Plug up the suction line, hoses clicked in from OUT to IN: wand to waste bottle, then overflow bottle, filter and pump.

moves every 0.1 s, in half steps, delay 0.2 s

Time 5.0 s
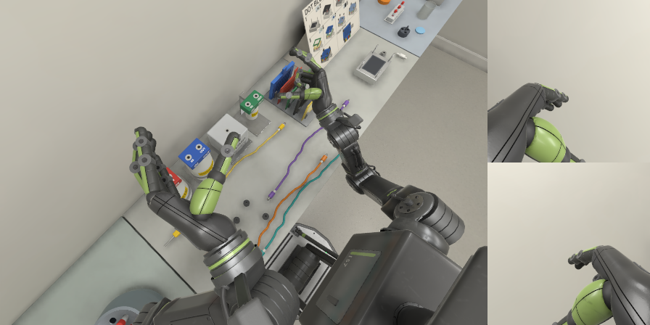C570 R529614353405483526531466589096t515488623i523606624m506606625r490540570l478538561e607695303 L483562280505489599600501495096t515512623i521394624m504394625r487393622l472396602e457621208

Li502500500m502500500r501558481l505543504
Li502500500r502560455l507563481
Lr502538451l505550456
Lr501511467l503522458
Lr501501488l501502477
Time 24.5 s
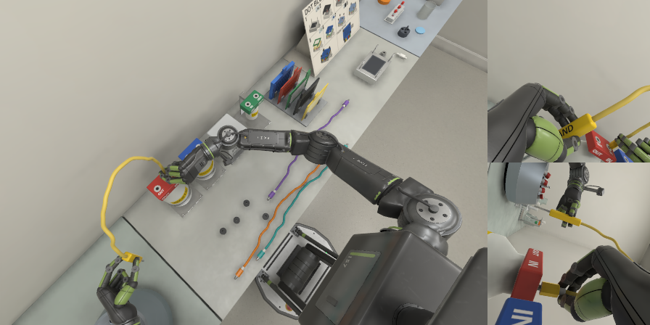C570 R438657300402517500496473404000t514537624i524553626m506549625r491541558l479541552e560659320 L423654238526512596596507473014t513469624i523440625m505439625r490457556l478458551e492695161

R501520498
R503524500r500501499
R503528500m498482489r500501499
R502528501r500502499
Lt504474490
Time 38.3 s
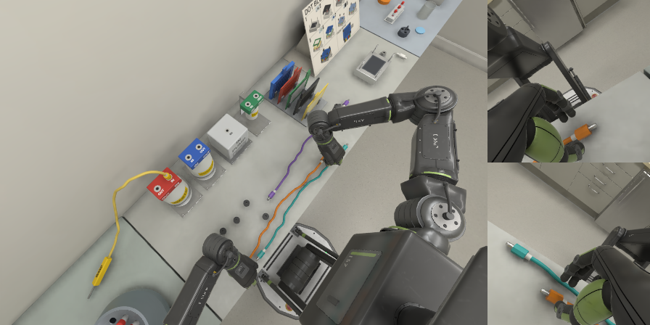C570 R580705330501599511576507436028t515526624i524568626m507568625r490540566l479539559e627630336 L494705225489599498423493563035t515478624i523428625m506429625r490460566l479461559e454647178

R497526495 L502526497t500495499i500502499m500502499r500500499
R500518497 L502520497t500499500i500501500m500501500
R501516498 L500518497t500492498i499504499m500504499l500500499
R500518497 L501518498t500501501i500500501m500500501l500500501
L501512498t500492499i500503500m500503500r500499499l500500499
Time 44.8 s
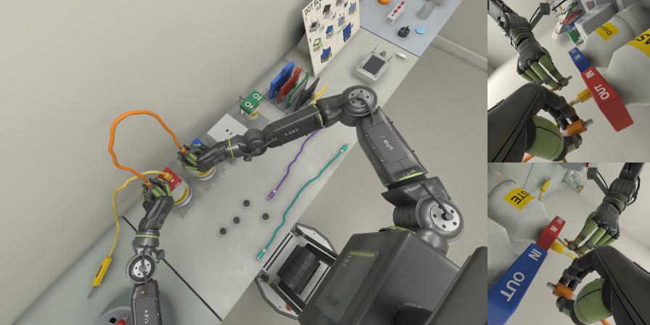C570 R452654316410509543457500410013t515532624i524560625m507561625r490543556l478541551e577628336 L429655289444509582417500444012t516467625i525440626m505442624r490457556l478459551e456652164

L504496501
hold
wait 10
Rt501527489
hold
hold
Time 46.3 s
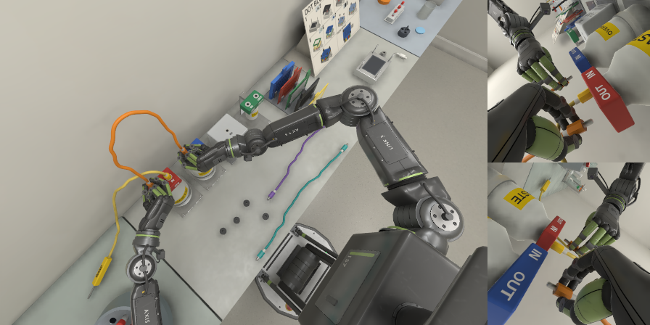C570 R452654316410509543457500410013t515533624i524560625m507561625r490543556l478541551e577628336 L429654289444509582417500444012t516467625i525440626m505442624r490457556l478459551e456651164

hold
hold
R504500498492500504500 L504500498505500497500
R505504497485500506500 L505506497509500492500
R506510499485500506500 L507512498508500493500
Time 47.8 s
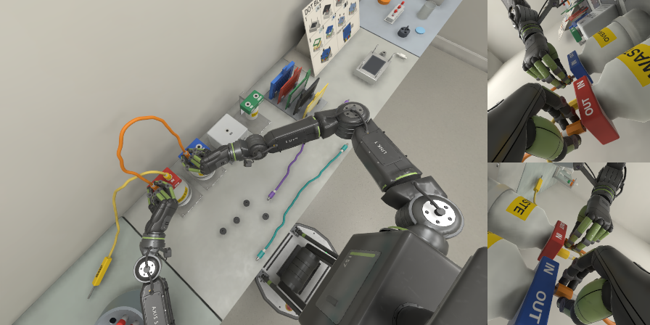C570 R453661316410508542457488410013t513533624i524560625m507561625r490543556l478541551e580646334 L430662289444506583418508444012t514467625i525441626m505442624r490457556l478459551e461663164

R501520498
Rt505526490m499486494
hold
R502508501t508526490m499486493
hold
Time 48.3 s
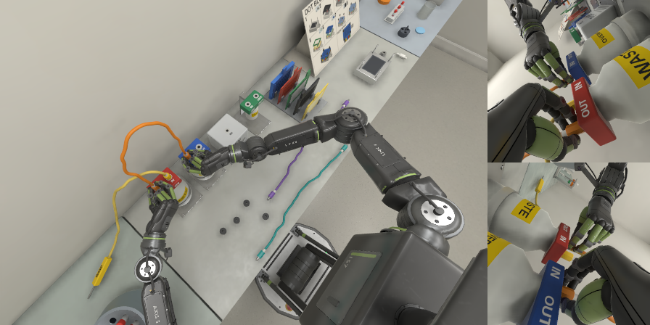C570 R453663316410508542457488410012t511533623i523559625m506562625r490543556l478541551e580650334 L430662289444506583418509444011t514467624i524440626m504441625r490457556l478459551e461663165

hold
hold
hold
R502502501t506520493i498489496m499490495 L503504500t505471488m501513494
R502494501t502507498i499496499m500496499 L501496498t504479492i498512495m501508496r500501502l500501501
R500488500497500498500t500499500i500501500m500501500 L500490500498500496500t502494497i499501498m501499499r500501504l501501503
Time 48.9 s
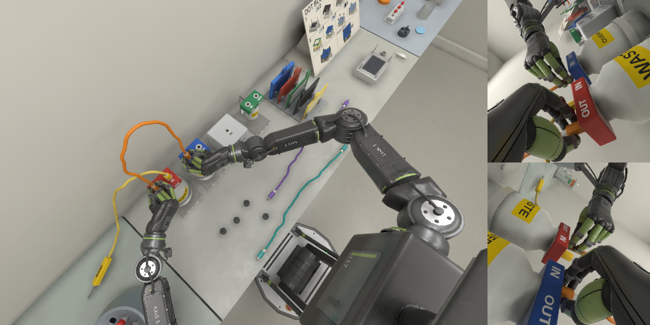C570 R453663316410508542457488410013t512533624i523560625m506562625r490543556l478541551e580650334 L430662288444506583418509444011t514467624i524440626m505441625r490457556l478459551e461663165

R501482498493502499500t499497500i500503500m500503500 L500486500499500492500t500505500i500494499m501493501r500503507l501502507
R501474498487502500500t499496500i500505500m500505500 L503480500501498486500t500506500i499494499m501492501r500502508l500501505
R501472498483502499500 L506476499503498480500t499506500i500494500m501493501l500501503
R502474497480502500500 L503480500503498477500i500497500m500497500r500500502l500500502
R501478498483502499500t501499500i500502500r500498502l500499502 L502484501502498478500t500501500i500499500r500500501
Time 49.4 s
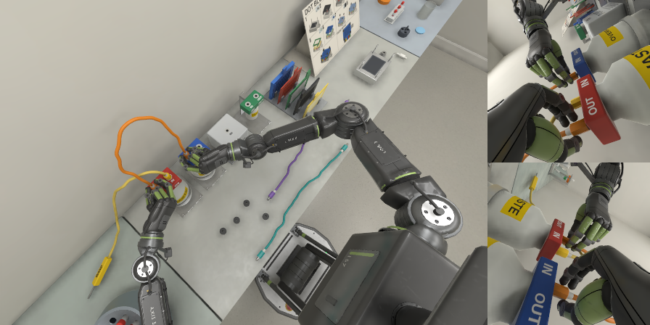C570 R453659316410513542456481412022t512528624i523564625m507566625r490543556l478541551e579644335 L430659289445512582420518443024t515472624i524434625m506434625r490460565l478461557e459660164

R501486498488502499500t502499500r500499504l501498505 L502490501501498486500i500501500l500500502
Rt503500501r500497505l500499504
Rr500499506 Lt500499500
R503498500l500500502
Rt501500500r500501503
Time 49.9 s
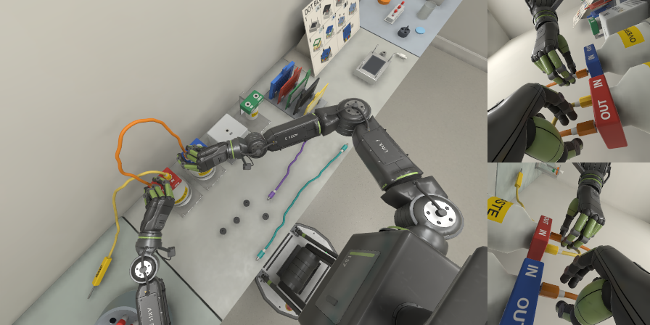C570 R453657316411518541455473415025t514527625i523566625m507567625r490540562l478540555e579641335 L430657289445517582423527443025t515473624i524434625m506433625r490460566l478461559e459658164

Rr500500502
Rr500500502l500500502
hold
R504496498
R506496499l501500501
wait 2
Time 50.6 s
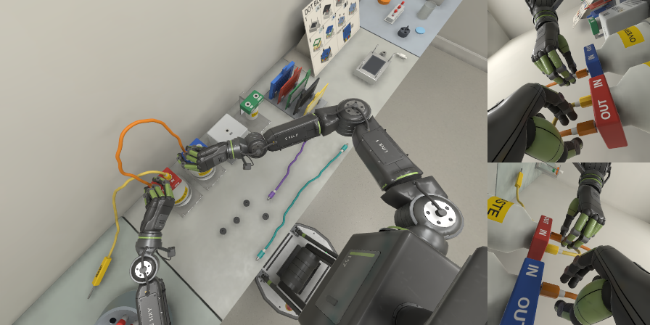C570 R453656316411518541455473415024t515527625i523566625m507567625r490540566l478540558e579641335 L430657289445517582423527443025t515473624i524434625m506433625r490460566l478461559e459658164

Rl500500501
hold
Rt500506500i500495500m500494500 Lt500496500i500504500m500505500
R502496501 L500496500
Rt500506500i500495500m500494500 Lt500496500i500504500
Rt500505500i500494500m500494500 L502496501t500496500i500504500m500505500
Rt500505500i500495500m500494500 Lt500496500i500504500m500505500
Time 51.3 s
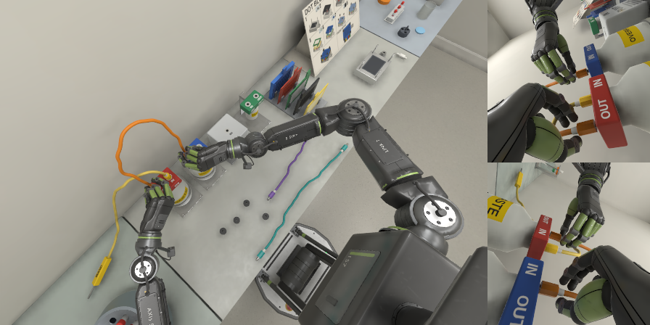C570 R453656316411518541455473415014t515533625i523562626m507561626r490540566l478540560e579642335 L429657289445517582423527443017t515469624i524437625m506437625r490460566l478461559e459658164

Rt500505500i500494500m500494500 Lt500496500i500504500m500505500
R503498500t500501499i500494499m500493499 Lt500501500i500504500m500505500
Ri500494500m500493499 Li500504500m500505500
Rt500506498i500499499m499497498 Li500505500m500505500
Rt501521494i498493497m499492495r500500499l501500499 Li500505500m500506500
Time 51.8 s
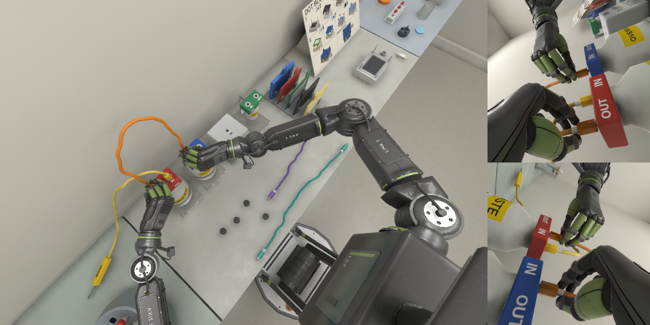C570 R453656316411518541455473415007t515532625i524554626m507555626r490540566l478540560e579642335 L430657289445517582423527443010t515468625i524443625m506444626r490460566l478461559e459658164

Rt503535486i497487493m498486491r500500497l501500497 L500502500i500505500m500506500
R501500498t505542479i496481491m498480489 L501508498i499500500m500507499
Rr500500497 L501514498t501491498i499504498m499505497
Rr500500497l500500498 L501520498t503475492i497511495m498512493r500499498l501500498
Rm499479488l500500498 L501524498t505463484i496518492m498518489r500500497
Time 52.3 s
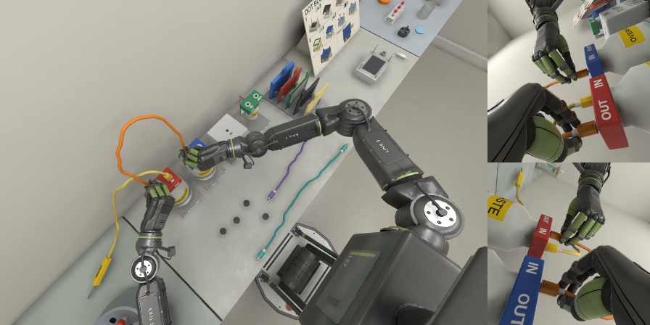C570 R453657317411518542455473415004t514537625i521555626m506557626r490540563l479540557e579642335 L430657289445516582423527443008t514470625i523447626m507448627r490460566l478461559e459659165

Rt507539479i499480490r500500497l500500498 L502528497t506460480i495520490m499520487l501499497
Rr500500497l501501498 L502526497r500500497
Rl501501498 L501526498t506462481i496520490r500500497l500500498
Rt507540479r500501497l500501498 Li495521490r500500497l500500498
Ri494483492l500500498 Lt506462481m498520488r500500497l500500498
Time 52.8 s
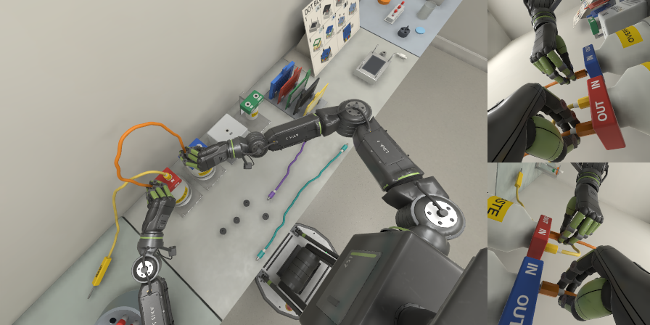C570 R453656316411518541455473415003t513536625i526553625m506557626r490540559l479540553e579642335 L430658289445515582422527443004t514466624i524447626m506448626r490460562l479460556e460661165

Rm498478488l500501498
Ri495482491r500501499l500501499 Lt506461481m498521488r500499497l500499498
Rt507537482i499482492m499480489
Rt508540479i499480491m498478488r499502499
Rt508539480i496482492m498479488 Lt506461480i494522490r499499499l500499498
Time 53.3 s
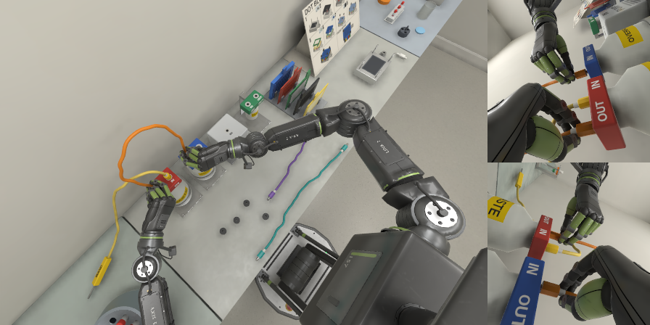C570 R453656316411518541455473415004t512536625i524554625m507557627r490541556l478542551e579642335 L430659289445516582422527443004t514466624i524447626m507448626r491459558l479459553e460661165

Rt508539480 L500522497
Rt507536482i498483492m498480489l500500499 L500526497
Rt508539480i498481491m498479488 L498530499t506460480m497522487r500499499
Rt508541478i497480490m498478487 L498534499
Rt507536482i496484492m498480489
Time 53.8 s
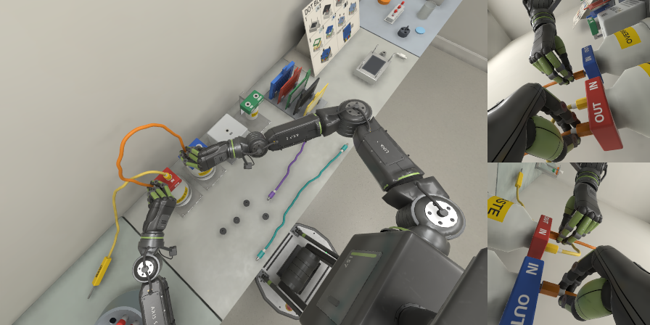C570 R453656316411518541455473415004t513536625i524553625m507557627r490543556l478542551e579642335 L430659289445515582422527443004t514466624i524447626m507448626r490458556l478458551e460662165

Rt506528488i497488495m498484492r500501499
Rt505523491i497491496m500487493
Rt505527489i495491496m501485492 L498534499
R499500502t505522492i497492497m502488494
hold
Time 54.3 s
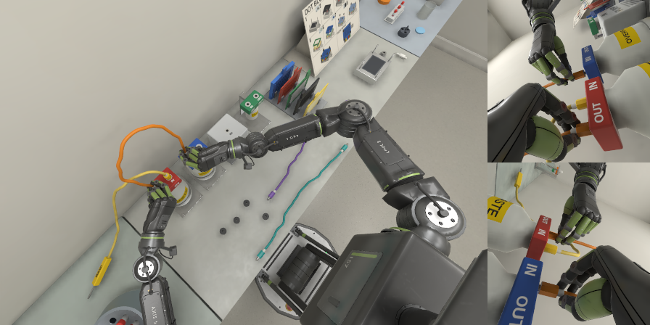C570 R453656316411517542455473415004t513536625i524554625m507557627r490544555l478542550e579642335 L430659289445515582422527443004t514466624i524447626m507448626r490458556l478458551e460662165

Rt504526490i497489496m498486493
Rt504530488i497487495m498484492
Rt505533485i496485493m498482490 L498532499
R497506500t506537482i496484492m497481489r500500501 L498528499
R498512499t506540479i495481491m497479488l500500501 L500520500
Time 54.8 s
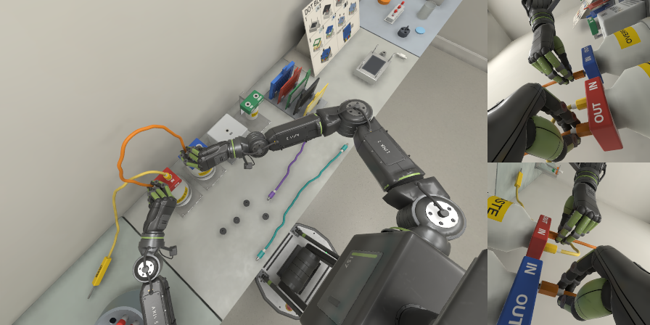C570 R454656316411518542455473415004t514536625i524554626m508556627r490544555l478542550e579642335 L430659289445515582422527443004t514466624i524447626m507448626r490458556l478458551e460662165

R498516499t508539480 L501514498
R500522500t508540480i494483492 L501508498
R500526500t508541478i494482491m499478487 L501502498
R501528498 L501496498
R501528498l501500500
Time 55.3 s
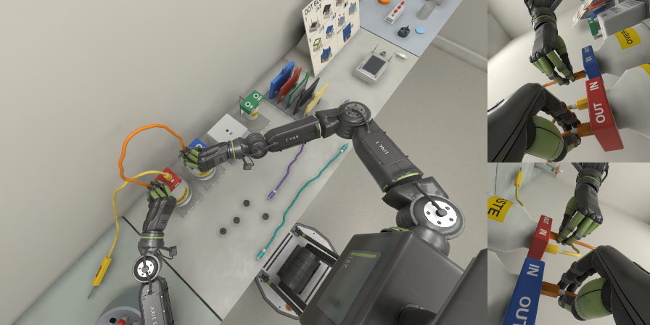C570 R453657316411516542455473415004t512536625i523554626m506557627r490543556l478542551e579645335 L430659289445517582423527443004t515467624i524448626m507448626r490458556l478458551e459660165

hold
R503528500
hold
hold
R503530500
R503534500
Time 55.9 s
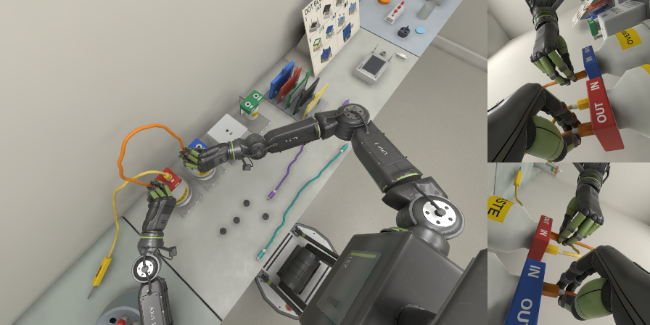C570 R453657316410515542456472415003t513536625i525553625m507557627r490543556l478542551e579646334 L430659289445517582423527443004t515467624i524449626m507448626r490458556l478458551e459660165

R504538501
R504534501
hold
hold
R503522500
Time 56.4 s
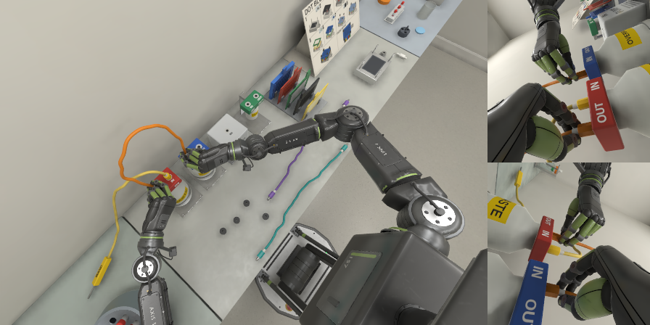C570 R453658316410515542456472415004t513536625i525553625m507557627r490543556l478542551e580648334 L430659289445517582423527443004t515467624i524449626m507448626r490458556l478458551e459660165

R504512501
R504504501
R504494501 L503496500
R504490501 L503492500
R504488501 L503488500
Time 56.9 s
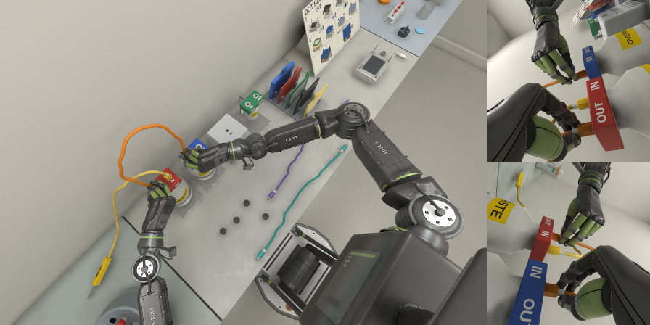C570 R453658316411518541455473415003t513536625i526553625m507557627r490543556l478542551e579644335 L430659289445517582423527443004t515467624i524449626m507448626r490458556l478458551e459659164

R504486501t506535483i494485493m498481489r500500499
Rt506535484m498481490 Lt505462482i494520491m497521488r500499500
R506488499t505528489i496489495m498484492l500500499 Lt504469488i496516494m497518491r500499499
Ri497488495 L504490498t503470489i496515494m497517492
Rt506531486i497486494m500483491 Lt504466486i497517493m498519490
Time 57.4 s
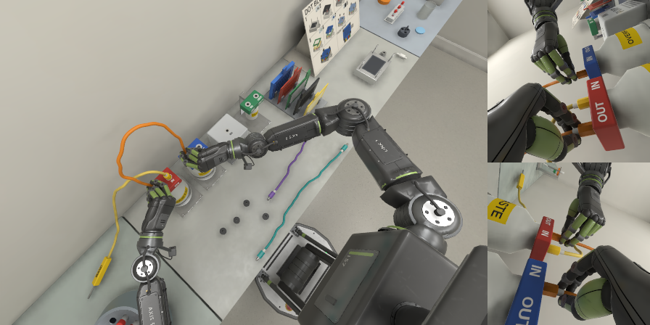C570 R453658316411519541455473415004t513536625i523554626m505557627r490543556l478542551e580642336 L430658289445518582423527443004t514468625i522450626m507449627r490457556l478458551e459658164

Rt507535484i496484493m501481490 Lt505461483i497519491m497520488
Rt507538481i496482492m499479489l500500501 Lt505457479i493519490m496522486
Rt506542477i495480490m495478487 Lt506455478i494521490m497523486
hold
Rm498477487l501500500
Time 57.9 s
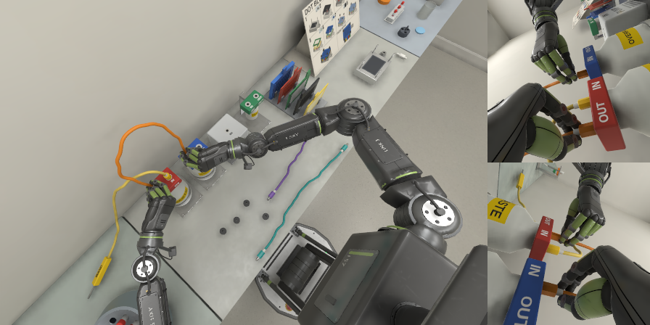C570 R453657316411518541455473415004t513536625i525553626m507557627r490543555l478542551e580642336 L430658289445517582423527443003t515468625i524450626m507449627r490457555l478458550e459658164

Rt507541478i493482491 Lm497523485
Ri493482491
R504496498500500500500 L504496498
hold
hold
hold
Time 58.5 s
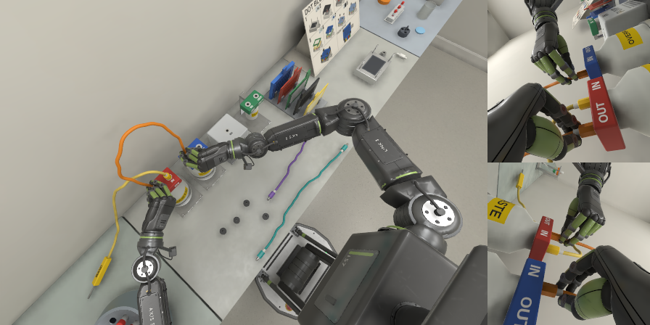C570 R453657316411518541455473415003t513536625i526552625m506557627r490543555l478542551e580642336 L430658289445517582423527443003t514468625i523451625m506449627r490457555l478458550e459659164

R504496498
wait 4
R504494498t506536482i494485493m499481489r500499501l500500501 Lt505461482i495516492m498518488r500500501l500500501
R506490499500500503500t504517492i497498497m500494494r500499502 L501492498t502482493i499500499m500500495r500501504l501501503
Rt503496499i501511500m501507498r500496506l501498504 Lt501505498i501482500m500482498r500503508l501502507
R504486498t503489500i502514500m501511499r500498509l501497507 Lt500513499i500478500m500479498r500502506l500502505
Rt501487500i501514500m500511499 Lt499517500i501478499m499480499l500501503
Ri500507500m500507500 L506500499t500511501i499488500m500490500r500500502l500500502
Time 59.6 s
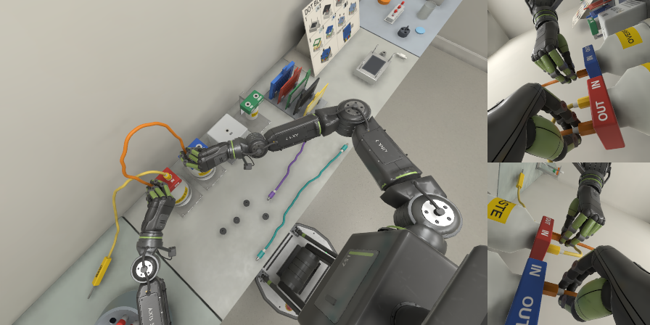C570 R453656317411517542455473415009t515536624i524559625m507560625r490540560l478541553e580642336 L430658289445517582423527442012t516467623i524442626m507439625r490459561l479460555e459658164

Rt500497500i500502500m500502500r500500502l500500502 Lt500503500i499497499m500498500r500500502
Ri500499500 Li499501500r500500502l500500502
L503500500t500499500i500501500r500500502
Rt500501500m500499500
R505498497 Ll501500501
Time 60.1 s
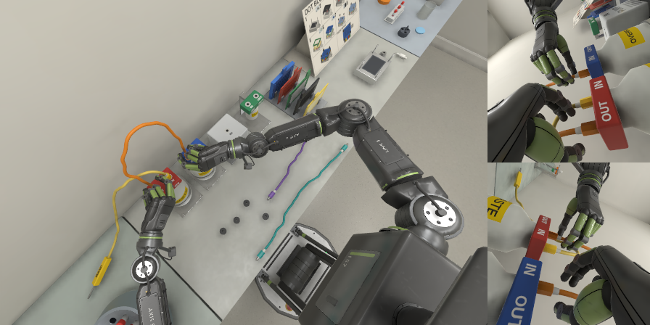C570 R453656316411517541455473415029t515525624i524568625m506569625r490540566l478539559e580642335 L430657289445517582423527443040t515481624i523426625m506426625r490460565l478460558e459658164

hold
R506498499 L504496495
R507496498 L505496494
R513494493 L509494489
R523490490 L512492481501498498500
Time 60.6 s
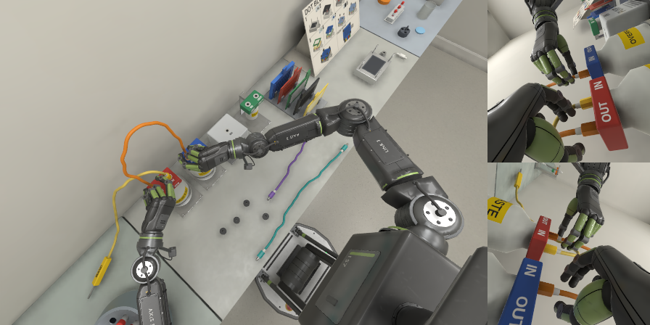C570 R454656316411517541455473415027t515525624i524568625m506568625r490540566l478539559e580642336 L431657288445517582423527443039t515480624i524426625m506426625r490460566l479461560e459658163

R537488491501498498500 L512494471505494494500
R553490494504494495500 L507498465510490487500
R568494500507490491500 L496504463520482478500
R579500509508486486500 L483514464528474468500
R588504518510482485500 L471522462532468459500
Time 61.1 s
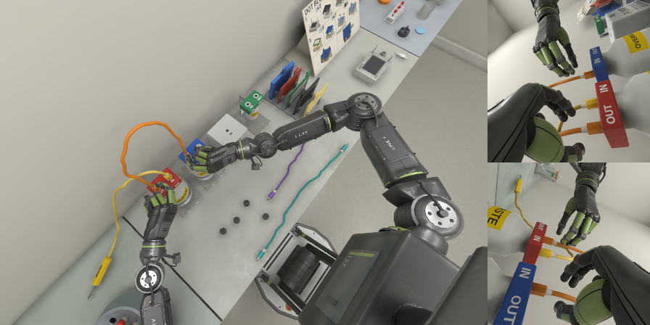C570 R463655314410519539457476413027t515525624i524568625m506568625r490540566l478539559e590636339 L432657281442517580428536440039t515480624i524426625m506426625r490460566l479461560e463663156

R595508524512480481500 L461526462536462454500
R603510528513478480500 L458526457538458451500
R603508528513476480500 L463520450540458450500
R601510526515476481500 L471508444538458448500
R599510527515478481500 L477496436535458446500
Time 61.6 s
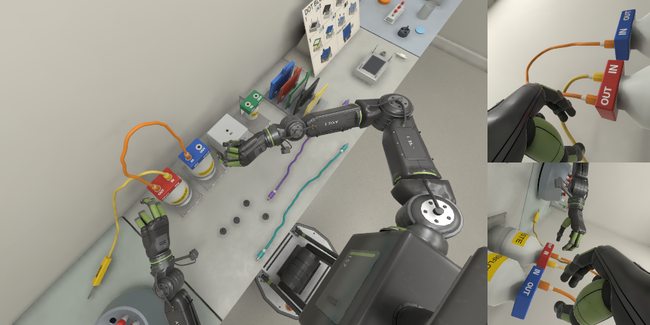C570 R488657319408530526471492405027t515525624i524568625m506568625r490540566l478539559e615642338 L422663270426521564472577442039t515480624i524426625m506426625r490460566l479461560e486691160

R599510527513478480500 L480486431533460445500
R599510527515478478500 L482482430532462444500e532518520
R600510528515476478500 L472488432525468443500e497500510
R599508527515476478500 L459500439515476443500
R597508525513478480500 L440518453500486442500
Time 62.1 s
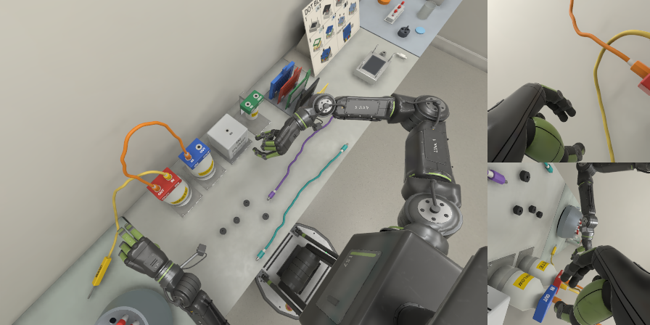C570 R516661326411544512492510401027t515525624i524568625m506568625r490540566l478539559e633636333 L415663251423545546534589470039t515480624i524426625m506426625r490460566l479461560e498699165

R594508526513478480500 L423532462490494441500
R584508523512480481500 L409544469484500439500
R569506519511484483500 L401552473481506440500
R550504514507488488500 L406554474482508442500
R532502508503494492500 L415552476482508448500
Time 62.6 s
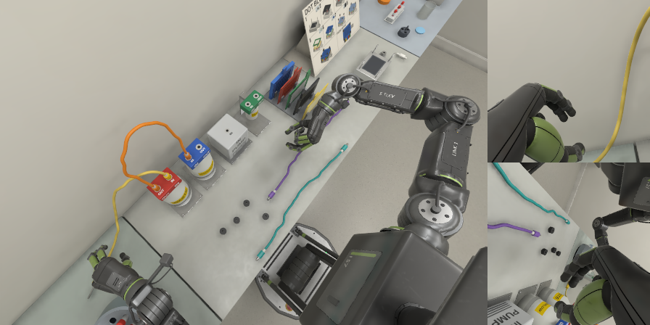C570 R541664332419558501514522403027t515525624i524568625m506568625r490540566l478539559e643631328 L397673240456582536578555470039t515480624i524426625m506426625r490460566l479461560e476683163

R519502502502496497500 L425554482485506455500
R508500499501498498500 L438556485488504463500
L457556489493504474500
L477548494496502486500
L491536498497502495500
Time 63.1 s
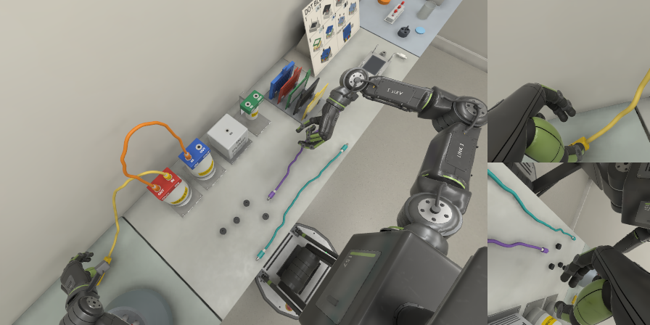C570 R547666334422562499520524405027t515525624i524568625m506568625r490540566l478539559e645630328 L378690234498597525591512461039t515480624i524426625m506426625r490460566l479461560e462667174

L497522498
L500512500
hold
hold
L501498498
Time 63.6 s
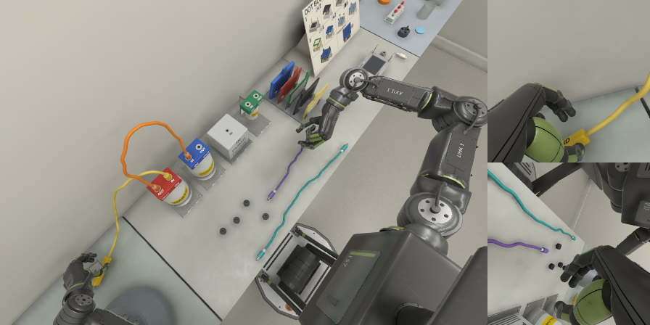C570 R547665334422562499519524405027t515525624i524568625m506568625r490540566l478539559e645630328 L375697234503597523591507459039t515480624i524426625m506426625r490460566l479461560e461666176

hold
hold
hold
L500498497
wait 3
L500502497t500496500i500502500m500501500
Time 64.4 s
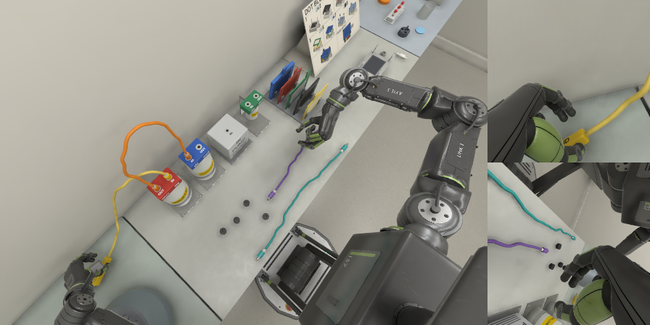C570 R547665334422562499519524405027t515525624i524568625m506568625r490540566l478539559e645630328 L375697234503597523591507459039t515480624i524426625m506426625r490460566l479461560e461666176

L500508497t501484497i499507499m500507498r500500498l500500498
L501520496501500498500t500493499i500503499m500503499r499500500l500501500
L501528496t501481495i499510498m499510498r500500498l500500498
L499532494t499507502i501498501m500498502r500500501l500500501
L499528494503500500500
L501522493
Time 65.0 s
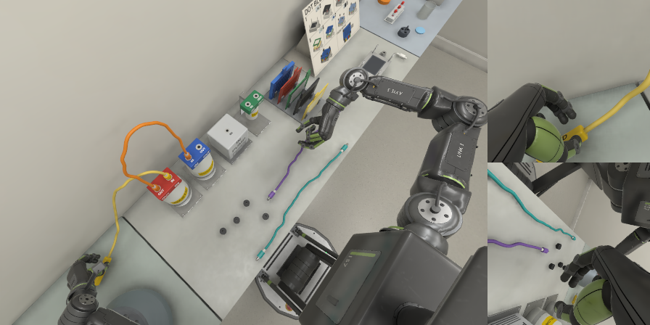C570 R547665334422562499519524405027t515525624i524568625m506568625r490540566l478539559e645630328 L375703233504597524591507459016t516465621i523434624m506434623r490460565l479461558e462668177

L501514496
hold
L501500498
hold
hold
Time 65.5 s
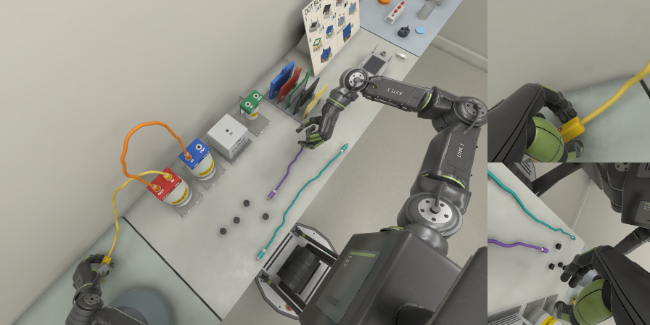C570 R547665334422562499519524405027t515525624i524568625m506568625r490540566l478539559e645630328 L375707233504597525591507459033t515477625i524429625m506429626r490460566l479461559e463669177

L501496498500502500500t500493500i500506500m500506500
hold
L501498498500502500500i500506500m500506500
L501498498t500495500i500506500m500506500
Lt501500500i500506500m500506500
Li499501499m500503499
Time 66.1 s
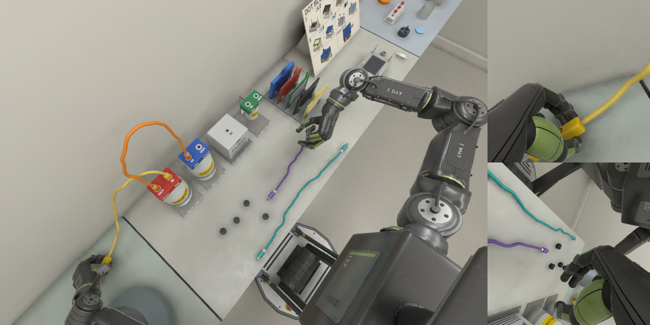C570 R547665334422562499519524405027t515525624i524568625m506568625r490540566l478539559e645630328 L375707233504597525590507458021t515471625i524435626m506435626r490460566l479461559e462668177

Lt501491497i499503498m500502498
Lt501482495i499504498m500504497r500500497l500500497
Lt502479493i499508498m499507497l501500497
Lt502482494r500500497
L499496494500502500500r500500497l501499498
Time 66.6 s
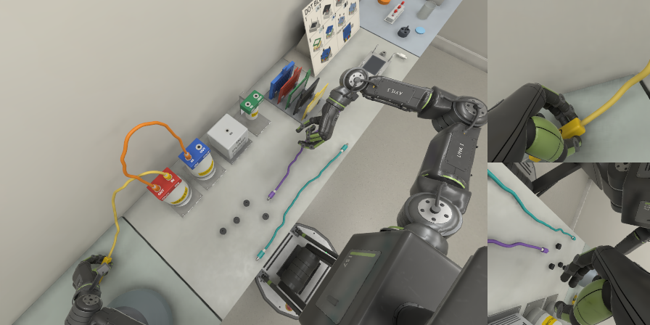C570 R547665334422562499519524405027t515525624i524568625m506568625r490540566l478539559e645630328 L375707233504597525590507458017t515469624i524437625m507438625r490460564l479461557e462668177

L497494488500504500500t501483495m500508497l500500498
L492494478500506500500i499509497r500500497l500500498
L489494471500508500500r500500497l500500498
L488496467500510500500
L488502470500512500500i499507498r500499497l500499498
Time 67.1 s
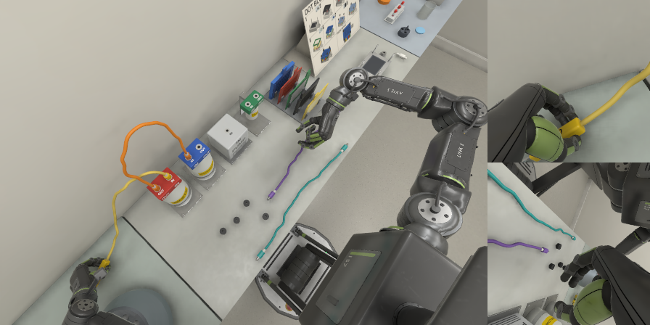C570 R547665334422562499519524405027t515525624i524568625m506568625r490540566l478539559e645630328 L373707229505597524589507454016t515469624i524438625m507438625r490460560l479460554e461666176

L490502477499508502500
L494502485499504502500
L499498492r499499499l500499499
L501498496500502500500
hold
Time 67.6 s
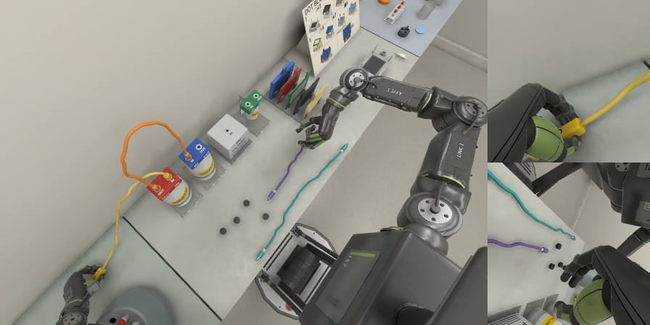C570 R547665334422562499519524405027t515525624i524568625m506568625r490540566l478539559e645630328 L371707224506597524585507448016t514469624i524438625m507438625r490459557l478459552e459662177

Lr500498499
Lt501487496i499506499m499506498r500499499
Lt500495499i500502500m500502500r500500499
Lt500501500i500499500m500499500r500501500
Lt500503500i500497500m500497500
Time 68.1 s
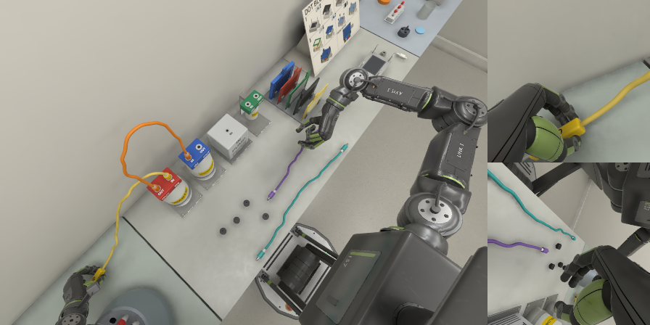C570 R547665334422562499519524405027t515525624i524568625m506568625r490540566l478539559e645630328 L371707224507597523585507448017t514469624i524438626m506437625r490458556l478458551e459662177

Lt500505500i500495500m500495500
Lt500509500i500490500m500491500r500501502l501502502
Lt501507500i500493500m500493500r500501506l501503503
Lr500501505l500502505
hold
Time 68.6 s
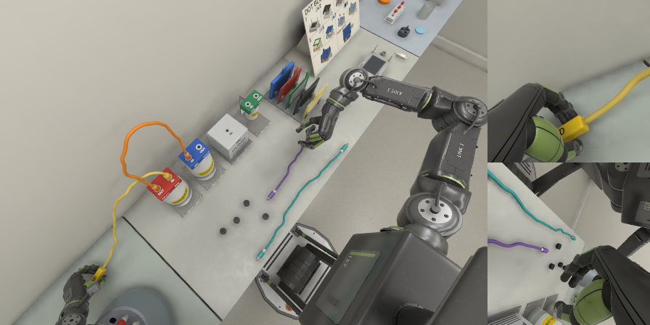C570 R547665334422562499519524405027t515525624i524568625m506568625r490540566l478539559e645630328 L371708224507597523585507448034t514478625i524429625m506429625r490459559l479460553e459662177

Li499500500r500500502l501500503
Lr500500502l501500502
Lr500500502
Lr500500502l500500502
Lr500500502
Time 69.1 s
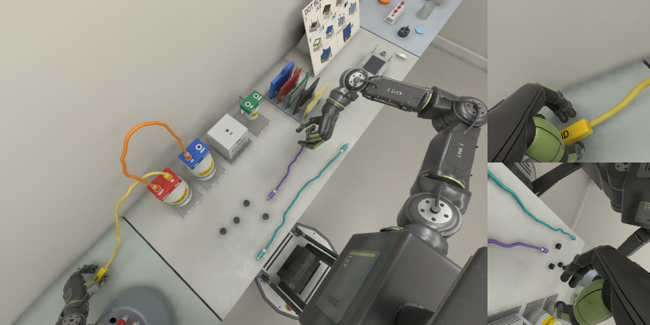C570 R547665334422562499519524405027t515525624i524568625m506568625r490540566l478539559e645630328 L371708224507597523585507448037t515479624i523428625m506428625r490460563l479461558e459662177

Lr500500502
hold
hold
L503492500
L501486498
